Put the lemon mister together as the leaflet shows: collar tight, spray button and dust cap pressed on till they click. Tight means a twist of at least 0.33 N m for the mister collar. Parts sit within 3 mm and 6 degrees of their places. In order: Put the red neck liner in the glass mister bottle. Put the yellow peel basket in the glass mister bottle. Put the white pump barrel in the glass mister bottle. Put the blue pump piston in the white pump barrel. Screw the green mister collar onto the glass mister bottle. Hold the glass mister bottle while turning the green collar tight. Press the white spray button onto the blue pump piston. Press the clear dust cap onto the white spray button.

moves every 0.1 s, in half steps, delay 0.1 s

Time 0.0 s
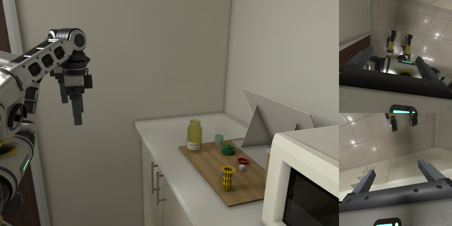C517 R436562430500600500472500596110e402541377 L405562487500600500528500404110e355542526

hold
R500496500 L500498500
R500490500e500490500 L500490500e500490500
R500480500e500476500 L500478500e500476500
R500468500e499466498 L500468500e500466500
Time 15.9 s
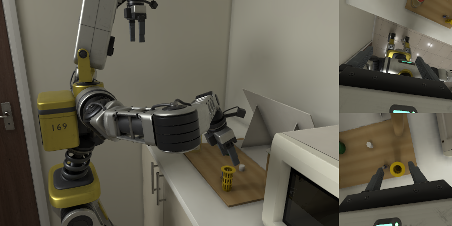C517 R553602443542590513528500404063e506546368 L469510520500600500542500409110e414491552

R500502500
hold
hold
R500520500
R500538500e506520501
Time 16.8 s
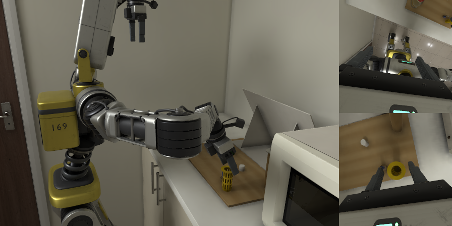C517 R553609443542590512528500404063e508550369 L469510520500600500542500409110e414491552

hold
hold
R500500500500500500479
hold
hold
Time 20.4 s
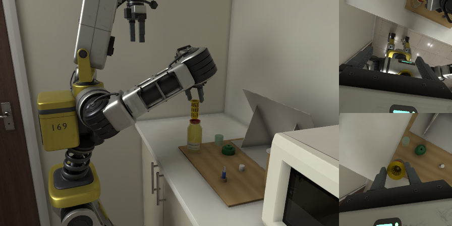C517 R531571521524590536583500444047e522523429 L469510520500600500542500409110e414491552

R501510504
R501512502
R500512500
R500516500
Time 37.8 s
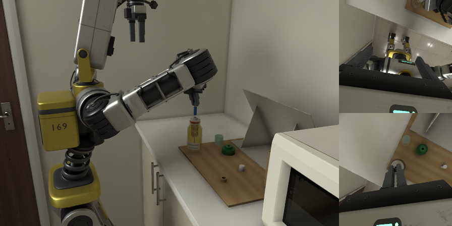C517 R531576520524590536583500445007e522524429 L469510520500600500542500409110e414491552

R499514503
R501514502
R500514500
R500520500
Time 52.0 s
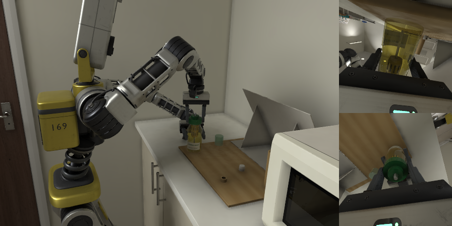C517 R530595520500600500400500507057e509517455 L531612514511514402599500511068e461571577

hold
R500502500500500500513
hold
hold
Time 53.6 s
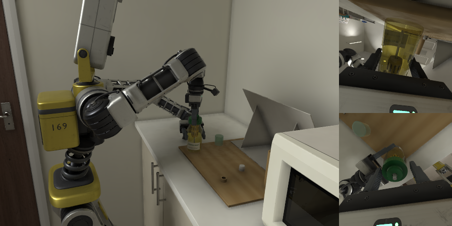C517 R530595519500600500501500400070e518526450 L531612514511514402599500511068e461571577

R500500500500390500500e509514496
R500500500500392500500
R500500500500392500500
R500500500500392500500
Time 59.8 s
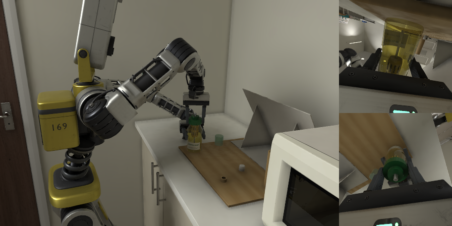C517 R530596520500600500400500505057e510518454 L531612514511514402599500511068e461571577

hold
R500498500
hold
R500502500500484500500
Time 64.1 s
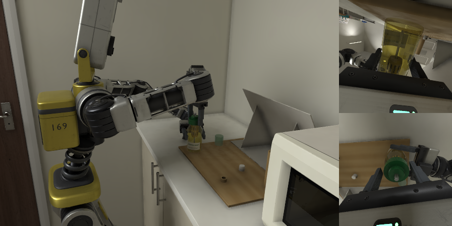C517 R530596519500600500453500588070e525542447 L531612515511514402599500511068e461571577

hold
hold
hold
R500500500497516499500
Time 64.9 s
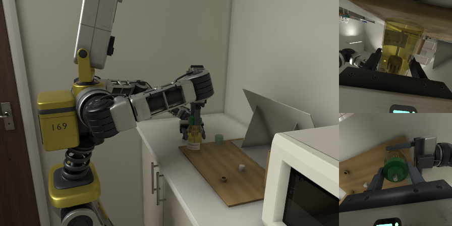C517 R530596520500600501500499600057e525541447 L531612514511514402599500511068e461571577

R502500499497600499500e492482503
R502500499497602499500
R501500497497602499500
R501500497499600498500
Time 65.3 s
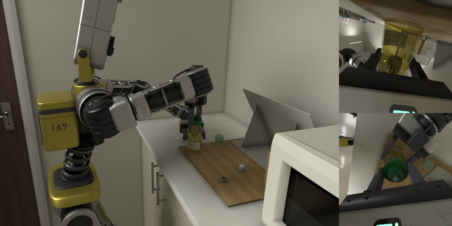C517 R530596520500600501569500572057e523538448 L531612514511514402599500511068e461571577

R501500497500600500500
R501500497498602501500
R499500498498602501500e491480504
R499502498497600499500
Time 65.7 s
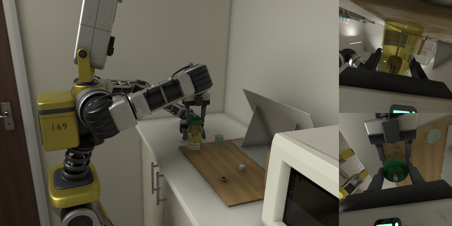C517 R530596520500600501600500504057e522535448 L531612514511514402599500511068e461571577

R499500498497600499500
R499500498498602501500
R498500497500602500500
R498500497500600500500
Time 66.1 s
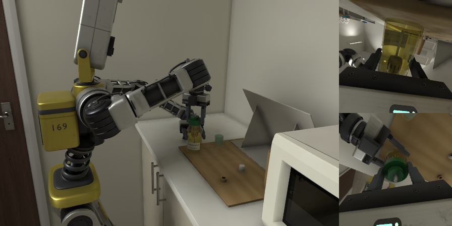C517 R530596520500600501574500433057e521531449 L531612514511514402599499511068e461571577

R497500499498600501500
R497502499498602501500e487478509
R497500499498602501500
R497500499500600500500
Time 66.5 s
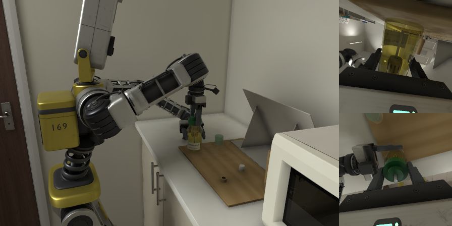C517 R530596520500600500507500400057e518527450 L531612514511514402599500511068e461571577

R497500499500600500500
R497500499499594498500
R497500499497582499500
R498500501498570501500
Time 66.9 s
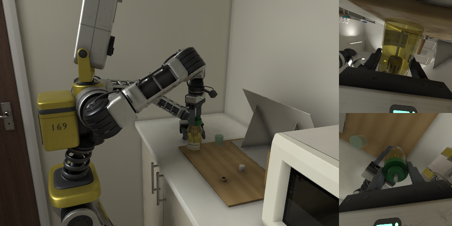C517 R530596520500600500441500419057e516524451 L531612514511513402599499511068e461571577

R498500501500560500500
R497500499500556500500
R497500499500554500500
R498500501500554500500
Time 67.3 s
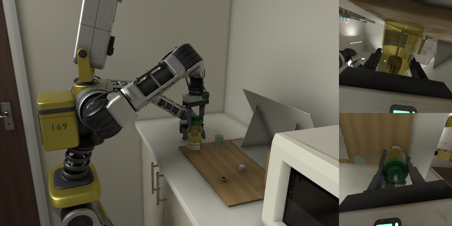C517 R530596519500600500412500452057e514522452 L531612514511514402599500511068e461571577

R500500500500556500500e485486510
R500500500500544500500
R502500499500524500500
hold
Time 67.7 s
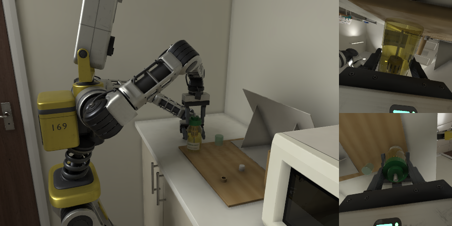C517 R530596520500600500403500477057e512520453 L531612514509514401600500509068e462571577

hold
R500500500500506500500
hold
R500500500500506500514
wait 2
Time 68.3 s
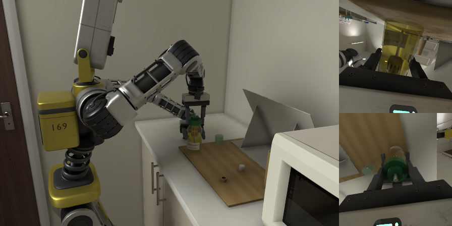C517 R530596520500600500402500479071e512520453 L531612514511514402599500511068e461571577

hold
R502488496500498500500
R509464489502490499500
R527458472505470497500
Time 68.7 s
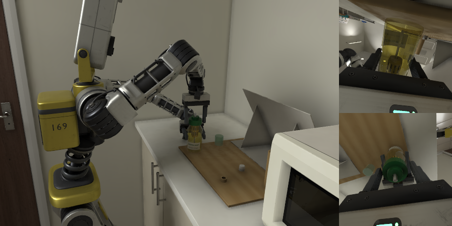C517 R531594519500600500402500478071e512518451 L531612515512514402599500512068e461571577

R550474449509444492500
R566494437511428488500
R566508437510420483500
R557518442509418482500
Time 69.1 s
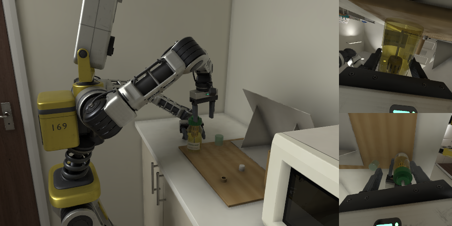C517 R542590508506599509421510439071e518518434 L531612515511514402599500511068e461571577

R554522447507420478500
R552524448506420477500
R551526451505420475500
R550530452503420472500
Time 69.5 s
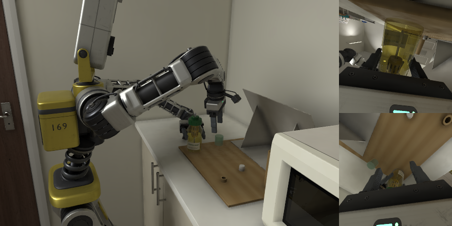C517 R554595496513597520474523406071e523525417 L531612515511514402599500511068e461571577

R548532453500422468500e508532440
R546538454499422467500e504534442
R546544454498424465500
R546554454497426463500
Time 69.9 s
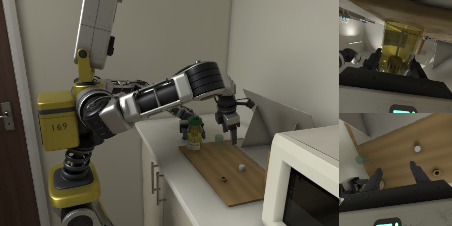C517 R564603486521593531537522410071e524534404 L531612515511514402599500511068e461571577

R546564457496426462500e504564449
R536564464495438467500e503564457
R522554478496458476500
R509536492497476485500
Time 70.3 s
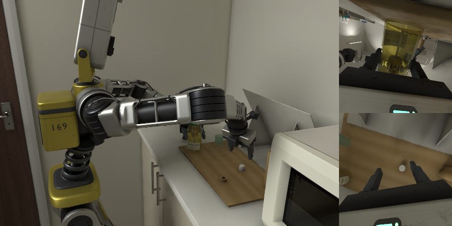C517 R573616477526588540579505438071e525546395 L531612515511514402599500511068e461571577

R503518498500490493500
R502506499501496497500
hold
hold
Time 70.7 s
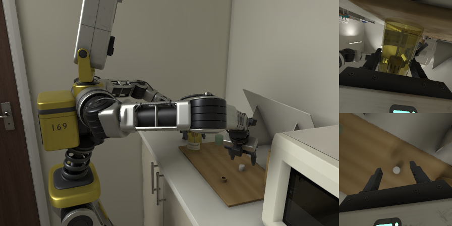C517 R574620477527586542584500445071e525547395 L531612514511514402599500511068e461571577

hold
R498518501500502500467
R498536501
R500536500
R500524500
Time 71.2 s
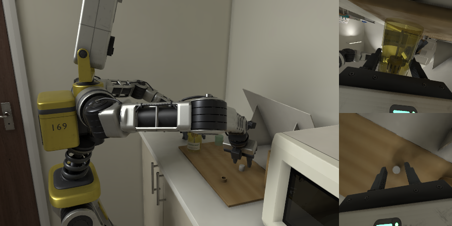C517 R574625477528587542583500444038e526550396 L531612515511514402599500511068e461571577

R500512500
hold
hold
R500500500500500500462
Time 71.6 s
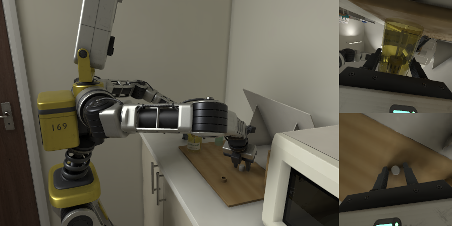C517 R574627477528587542583500444038e526550396 L531612515511514402599500511068e461571577

hold
hold
hold
R498496501
R493478504
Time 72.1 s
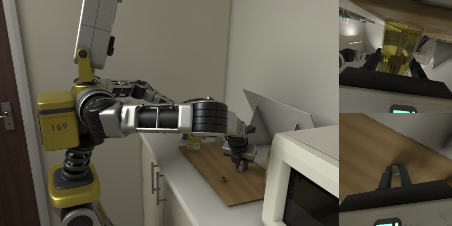C517 R574627477528587542583500444021e526550396 L531612515511514402599500511068e461571577

R488458511
R473444521
R458436531e494460506
R445430537
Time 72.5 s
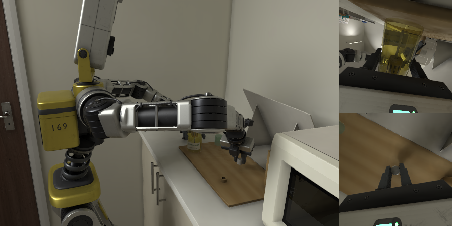C517 R569617480528586542583500444021e525544396 L531612514511514402599500511068e461571577

R439428539
R437430540
R437432542
R435432544e492454527
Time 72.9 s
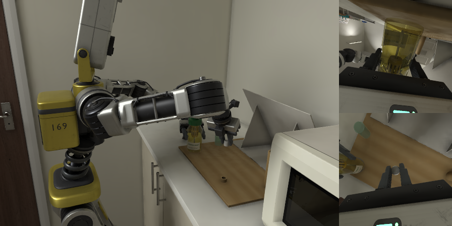C517 R556601489528586542583500444021e523535399 L531612514511514402599500511068e461571577

R435434546e491452533
R435438551e491454540
R437442557
R443448565
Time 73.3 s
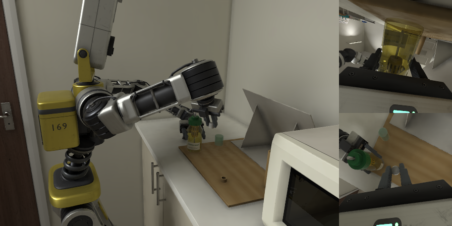C517 R542587499528587542583500444021e521525407 L531612514511514402599500511068e461571577

R451456571
R466470561
R482484546
R493492526
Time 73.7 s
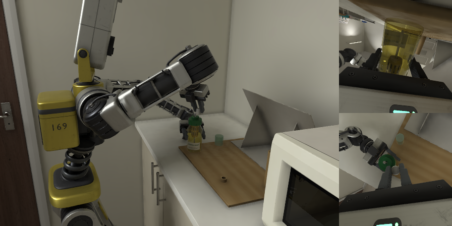C517 R532579513528587541583500444021e520520420 L531612514511514402599500511068e461571577

R497498509
hold
hold
hold
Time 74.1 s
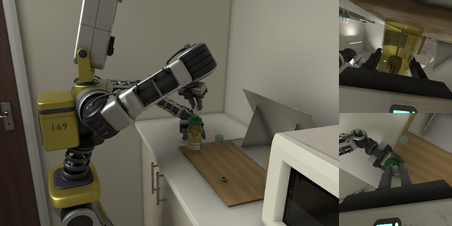C517 R532578515528587542583500444021e520520421 L531612514511514402599500511068e461571577

R499502510
R498504518
R497504521
R496504519e496496519
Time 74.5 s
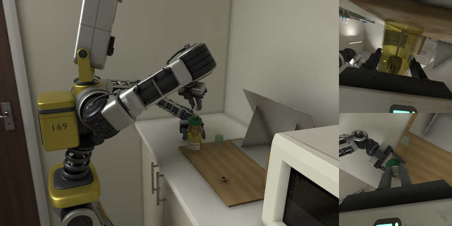C517 R531579519528587541583500444021e520520425 L531612514511514402599500511068e461571577

R497506514e497496517
R499508510e499500510
R499510506
R499510503
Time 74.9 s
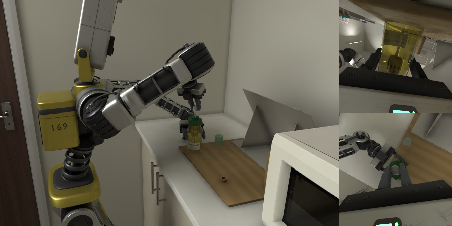C517 R531581521528587542583500444021e520520427 L531612514511514402599500511068e461571577

R500510500
R500512500
R500514500
R500514500
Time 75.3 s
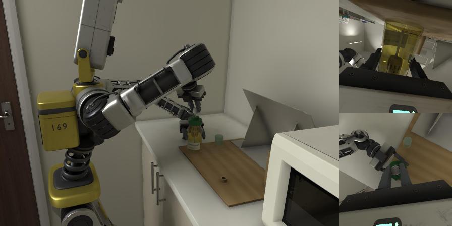C517 R531583521528587542583500444021e520521428 L531612514511514402599500511068e461571577

R500516500
R500516500
R499514498
hold
